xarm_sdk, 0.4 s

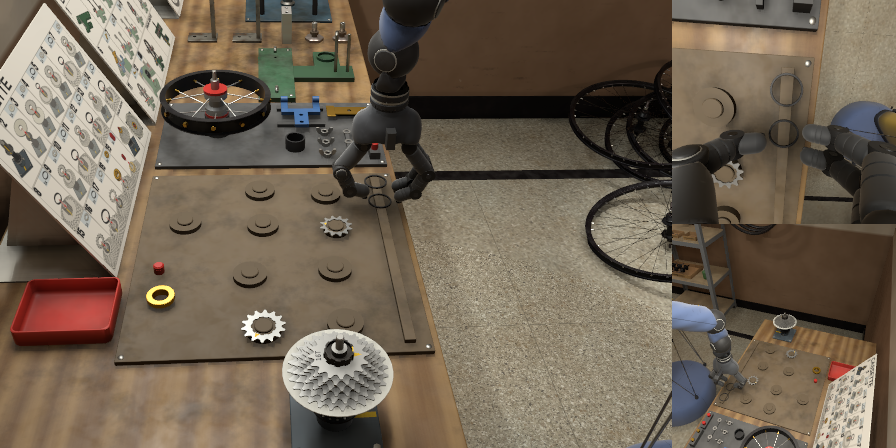R 366 -703 23, -1 1 -100, -76 65 1, 40, tips 0 -32 159, 15 30 160, -15 30 160. Base. Camera 1137 -88 728, -58 -54 -62, -70 71 4
arm.set_servo_cartesian([366.1, -702.8, 23.1, 179.3, 0.1, -130.3])
arm.set_gripper_position(222)
arm.move_thumb(0.0, -31.8, 158.5)
arm.move_index(15.2, 30.4, 160.0)
arm.move_middle(-15.2, 30.4, 160.0)
base.move(0.0, 0.0, 0.0)

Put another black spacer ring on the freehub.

arm.set_servo_cartesian([365.8, -704.1, 11.3, 179.4, 0.1, -130.3])
arm.set_gripper_position(221)
arm.move_thumb(0.0, -31.5, 158.2)
arm.move_index(15.2, 30.5, 160.0)
arm.move_middle(-15.2, 30.5, 160.0)
